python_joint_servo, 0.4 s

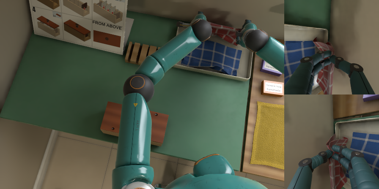R joints 89 37 -73 67 49 -64 -114, 719 -132 127, 62 -8 -78, -78 10 -62, 0, tips 0 -6 141, 12 8 145, -12 6 146. L joints 90 26 -68 53 -127 56 46, 742 52 129, 62 -8 -78, 77 -10 63, 0, tips 0 3 141, 12 -8 146, -12 -8 145. Torso joints 464. Base. Camera 95 217 1121, 31 3 -95, 9 -100 -1
right.servo_j([1.551, 0.641, -1.282, 1.171, 0.864, -1.119, -1.984])
right.gripper.move(0.000)
right.move_thumb(0.000, -0.006, 0.141)
right.move_index(0.012, 0.008, 0.145)
right.move_middle(-0.012, 0.006, 0.146)
left.servo_j([1.568, 0.457, -1.188, 0.922, -2.213, 0.984, 0.802])
left.gripper.move(0.000)
left.move_thumb(0.000, 0.003, 0.141)
left.move_index(0.012, -0.008, 0.146)
left.move_middle(-0.012, -0.008, 0.145)
torso.move(0.464)
base.move(0.000, 0.000, 0.000)

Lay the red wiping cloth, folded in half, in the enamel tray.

right.servo_j([1.520, 0.647, -1.297, 1.211, 0.999, -1.173, -2.005])
right.move_thumb(0.000, 0.002, 0.138)
right.move_index(0.012, 0.001, 0.141)
right.move_middle(-0.012, -0.004, 0.140)
left.servo_j([1.521, 0.473, -1.188, 0.983, -2.121, 1.093, 0.778])
left.move_thumb(0.000, -0.004, 0.138)
left.move_index(0.012, 0.002, 0.141)
left.move_middle(-0.012, 0.002, 0.141)
